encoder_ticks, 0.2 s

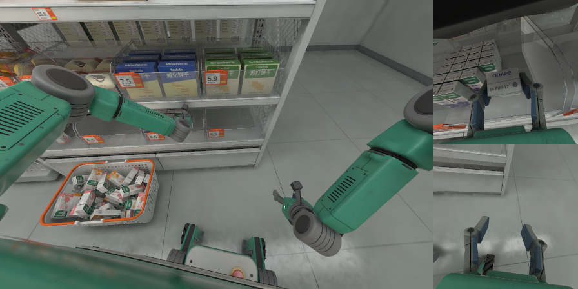R joints 94 13 23 134 9 84 -26, 373 -213 260, 71 0 -71, 0 -100 0, 62. L joints 87 26 47 84 11 60 -52, 702 286 301, 87 22 -45, 25 -97 0, 47. Torso joints 8. Base. Head 10 50. Camera 119 14 821, 63 11 -77, 17 -98 0
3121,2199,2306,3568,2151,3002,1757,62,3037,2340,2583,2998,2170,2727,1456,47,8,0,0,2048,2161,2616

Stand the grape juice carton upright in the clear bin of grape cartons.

3122,2199,2307,3568,2150,3002,1757,62,3028,2325,2581,2943,2228,2657,1424,45,8,0,0,2048,2160,2616
